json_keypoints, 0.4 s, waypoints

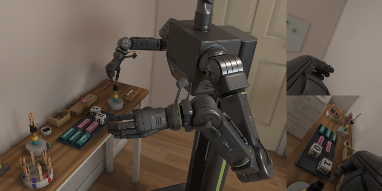R 286 -415 162, -2 1 -100, 85 53 -1, 8, tips 13 25 104, 13 55 105, 5 37 59, -8 35 52, -19 34 47. L 451 347 451, 54 -76 -37, -84 -51 -17, 81, tips 13 10 103, 18 -89 104, 3 -89 105, -11 -90 102, -24 -88 86. Base. Camera 614 921 853, -30 -81 -49, -95 32 5
{"right": {"points": [289.4, -416.5, 282.3, 274.5, -422.2, 162.5, 298.4, -407.4, 162.2], "thumb": [13.1, 25.3, 103.9], "index": [13.2, 54.8, 105.4], "middle": [5.5, 37.3, 58.7], "ring": [-8.2, 34.6, 51.9], "little": [-18.5, 33.7, 47.3]}, "left": {"points": [386.8, 438.2, 495.7, 408.9, 321.5, 442.4, 493.6, 373.0, 459.8], "thumb": [12.6, 10.3, 103.3], "index": [17.8, -89.0, 104.3], "middle": [3.3, -89.5, 105.3], "ring": [-10.6, -90.1, 102.1], "little": [-23.6, -87.9, 85.7]}, "base": [0.0, 0.0, 0.000]}

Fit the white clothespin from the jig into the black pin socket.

{"right": {"points": [290.0, -422.0, 280.2, 268.9, -436.3, 162.0, 298.0, -433.4, 160.1], "thumb": [12.6, 24.2, 104.3], "index": [13.1, 54.8, 105.4], "middle": [5.5, 36.3, 61.6], "ring": [-8.2, 34.0, 54.8], "little": [-17.6, 33.2, 49.3]}, "left": {"points": [386.4, 438.6, 495.0, 408.5, 321.9, 441.8, 493.1, 373.4, 459.3]}}
